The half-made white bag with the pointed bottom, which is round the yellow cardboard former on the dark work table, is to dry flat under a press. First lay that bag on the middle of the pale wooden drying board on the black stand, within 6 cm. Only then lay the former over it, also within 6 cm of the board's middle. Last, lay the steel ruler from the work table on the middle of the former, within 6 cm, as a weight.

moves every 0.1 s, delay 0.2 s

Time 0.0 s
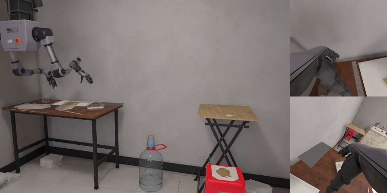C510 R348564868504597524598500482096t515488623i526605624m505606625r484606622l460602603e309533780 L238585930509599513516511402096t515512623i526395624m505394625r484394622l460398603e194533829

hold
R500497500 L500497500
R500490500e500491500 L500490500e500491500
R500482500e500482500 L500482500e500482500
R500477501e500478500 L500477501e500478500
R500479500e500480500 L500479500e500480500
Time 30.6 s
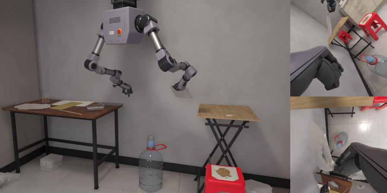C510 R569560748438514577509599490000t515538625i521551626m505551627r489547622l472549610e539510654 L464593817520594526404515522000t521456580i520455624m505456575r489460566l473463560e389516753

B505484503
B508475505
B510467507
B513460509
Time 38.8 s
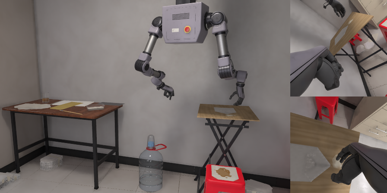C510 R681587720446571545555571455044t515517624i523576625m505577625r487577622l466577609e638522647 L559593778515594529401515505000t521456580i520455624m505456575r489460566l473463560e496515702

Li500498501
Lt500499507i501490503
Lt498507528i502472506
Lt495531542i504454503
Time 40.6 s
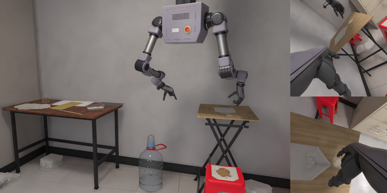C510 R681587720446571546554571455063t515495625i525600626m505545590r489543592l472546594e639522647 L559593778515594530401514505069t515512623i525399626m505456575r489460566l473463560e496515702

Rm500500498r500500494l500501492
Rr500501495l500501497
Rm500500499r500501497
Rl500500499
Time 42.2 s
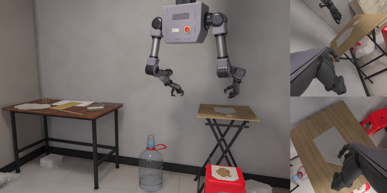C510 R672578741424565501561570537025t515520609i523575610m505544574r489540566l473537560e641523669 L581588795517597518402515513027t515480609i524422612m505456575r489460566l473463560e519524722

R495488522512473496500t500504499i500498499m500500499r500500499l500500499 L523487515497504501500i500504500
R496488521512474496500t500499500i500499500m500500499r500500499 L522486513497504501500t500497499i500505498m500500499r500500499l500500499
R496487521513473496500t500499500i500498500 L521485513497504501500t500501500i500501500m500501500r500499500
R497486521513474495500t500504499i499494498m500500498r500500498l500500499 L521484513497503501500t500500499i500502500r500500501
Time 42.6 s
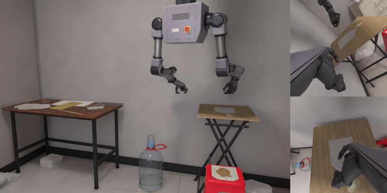C510 R670573750431571484542558570019t515523608i523571609m505544574r489540566l473537559e642522678 L591583801517598512403514518021t515478609i523428610m505456574r489460566l473463560e530524731

R496487522514474495500t500501500i500499500m500500501r500500501l500500501 L522482512497504501500t500495498i499507498m500500498r500500498l500500498
R497487521514475495500i500502501r500500501l500500501 L520482511497504501500t500501500i500501500m500499500r500501500l500500501
R498486521514475494500 L520481511497504501500t500501501i500498501l500500501
R497486521514475494500 L519481511498504501500m500500501r500500501
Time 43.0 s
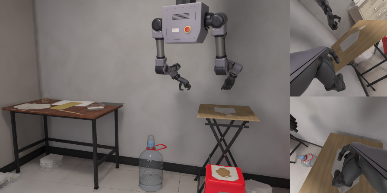C510 R669568759445580474513539591017t515524608i523568609m505544574r489540565l473537559e643519687 L600576806516598507404514524015t515475607i523433608m505457573r489460565l473463558e539522740

R498486521514475494500 L519480510498504502500
R498485522515476493500 L518479509498504502500
R498485522515476493500 L518479509498504502500
R497484522515476493500 L517478508498505502500
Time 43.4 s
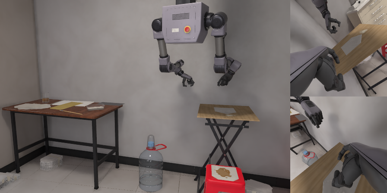C510 R669562768464590475479518596020t515522608i523570610m505544574r489540566l473537560e644516696 L609567811514599502405513529019t515477608i523430610m505456574r489460566l473463559e549518747

R498483523516476493500 L517476507498505502500
R498483523516477493500 L516476507498504502500
R497483523517477492500 L515476507498504503500
R497482524517477492500 L515475506498505503500
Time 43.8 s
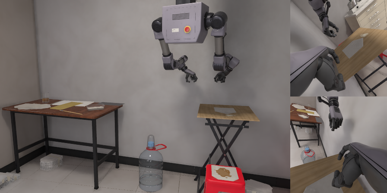C510 R668555779481597487446501584020t515522608i523570610m505544574r489540566l473537560e644512703 L616557814511599499407511535019t515477608i523430610m505456574r489460566l473463559e557512755

R498485518513482494500 L512480504498504502500
R500493508506492497500
R499500501501498499500 L501499500
hold
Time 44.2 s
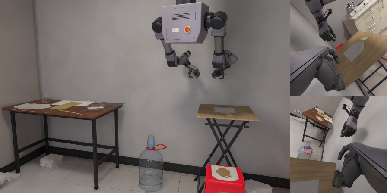C510 R668548788492600505424491564020t515522608i523570610m505544574r489540566l473537560e645509709 L621548817508600496409509540019t515477608i523430610m505456574r489460566l473463559e563507759

hold
L500500500
hold
R500503499 L499503500
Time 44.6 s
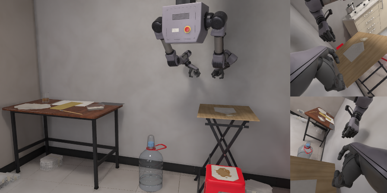C510 R667548788493600505423491564020t515522608i523570610m505544574r489540566l473537560e645509709 L621548816508600495409509540019t515477608i523430610m505456574r489460566l473463559e563507759

R500507500e500508499 L500507500e500508499
R500513500e500514500 L500513499e500515499
R500517500e500519500 L500517499e500519499
R500521500e500520500 L500521500e500520500
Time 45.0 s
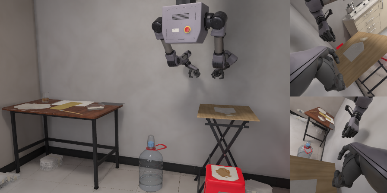C510 R667551788493600505423491564020t515522608i523570610m505544574r489540566l473537560e645512709 L621551816508600496409509540019t515477608i523430610m505456574r489460566l473463559e563511759

R500526500e500522499 L500526501e500521500
R500526499e500521499 L500526500e500521500
R500522500e500520499 L500522500e500520499
R500518500e500520500 L500519500e500520499
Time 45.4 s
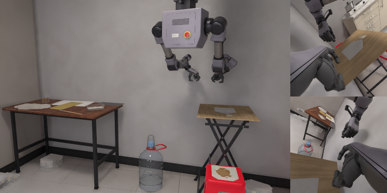C510 R667561788493600505423491564020t515522608i523570610m505544574r489540566l473537560e645521709 L621561816507600495409509540019t515477608i523430610m505456574r489460566l473463559e563520759

R500519500e500520500 L500519500e500521500
R500521500e500521500 L500520500e500521500
R500521500e500521500 L500521500e500521500
R500521500e500521500 L500522500e500521500
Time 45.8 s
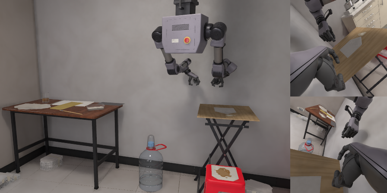C510 R667570788493600505423491564020t515522608i523570610m505544574r489540566l473537560e645530709 L621570816508600495409509540019t515477608i523430610m505456574r489460566l473463559e563529759

R500520500e500520500 L500520500e500521500
R500520500e500520500 L500520500e500521500
R500520500e500520500 L500520500e500521500
R500521500e500521500 L500521500e500521500
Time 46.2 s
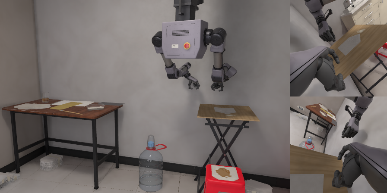C510 R667579788493600505423491564020t515522608i523570610m505544574r489540566l473537560e645539709 L621579816508600495409509540019t515477608i523430610m505456574r489460566l473463559e563538759

R500520500e500520500 L500520500e500521500
R500520500e500521500 L500520500e500521500
R500521500e500521500 L500521500e500521500
R500521500e500521500 L500521500e500521500
